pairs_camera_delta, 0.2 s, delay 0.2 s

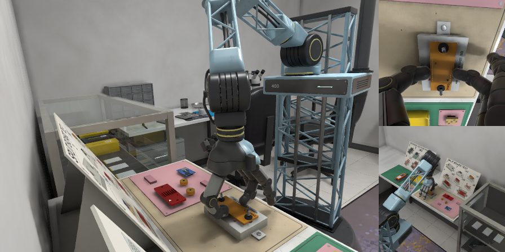R 107 196 561, 9 96 25, 83 -21 51, 39, tips 0 -33 158, 30 96 176, 0 30 161, -30 95 176. Camera 357, -6 -97 -24

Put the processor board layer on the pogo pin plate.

position x=+0 y=+0 z=+0 grip=+7 thumb thumb_x=+0 thumb_y=-3 thumb_z=+0 index index_x=+0 index_y=+24 index_z=-14 middle middle_x=+0 middle_y=+3 middle_z=+0 ring ring_x=+0 ring_y=+27 ring_z=-16
